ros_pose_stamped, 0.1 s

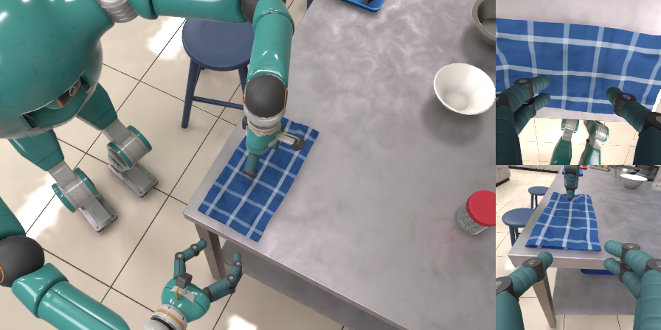R 658 19 820, -24 91 -34, 94 31 14, 60, tips 0 -39 145, 12 38 147, -12 38 147. L 573 224 836, 1 0 -100, 32 -95 0, 66, tips 0 42 146, 12 -41 147, -12 -41 147. Camera 852 -93 1723, -29 29 -91, 70 72 0
right_pose: {position: {x: 0.6577, y: 0.0187, z: 0.8205}, orientation: {x: -0.447, y: -0.686, z: -0.383, w: 0.428}}
right_gripper: {position: 0.0598}
right_thumb: {thumb_x: 0.0000, thumb_y: -0.0389, thumb_z: 0.1454}
right_index: {index_x: 0.0115, index_y: 0.0379, index_z: 0.1468}
right_middle: {middle_x: -0.0115, middle_y: 0.0382, middle_z: 0.1466}
left_pose: {position: {x: 0.5734, y: 0.2242, z: 0.8358}, orientation: {x: -0.987, y: -0.162, z: -0.003, w: 0.001}}
left_gripper: {position: 0.0656}
left_thumb: {thumb_x: 0.0000, thumb_y: 0.0417, thumb_z: 0.1458}
left_index: {index_x: 0.0115, index_y: -0.0408, index_z: 0.1467}
left_middle: {middle_x: -0.0115, middle_y: -0.0411, middle_z: 0.1467}

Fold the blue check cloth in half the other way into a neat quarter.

right_pose: {position: {x: 0.6578, y: 0.0184, z: 0.8205}, orientation: {x: -0.447, y: -0.686, z: -0.383, w: 0.427}}
right_gripper: {position: 0.0600}
right_thumb: {thumb_x: 0.0000, thumb_y: -0.0390, thumb_z: 0.1453}
right_index: {index_x: 0.0115, index_y: 0.0378, index_z: 0.1468}
right_middle: {middle_x: -0.0115, middle_y: 0.0385, middle_z: 0.1463}
left_pose: {position: {x: 0.5738, y: 0.2233, z: 0.8258}, orientation: {x: -0.987, y: -0.161, z: -0.003, w: 0.000}}
left_gripper: {position: 0.0655}
left_thumb: {thumb_x: 0.0000, thumb_y: 0.0412, thumb_z: 0.1459}
left_index: {index_x: 0.0115, index_y: -0.0409, index_z: 0.1467}
left_middle: {middle_x: -0.0115, middle_y: -0.0412, middle_z: 0.1466}
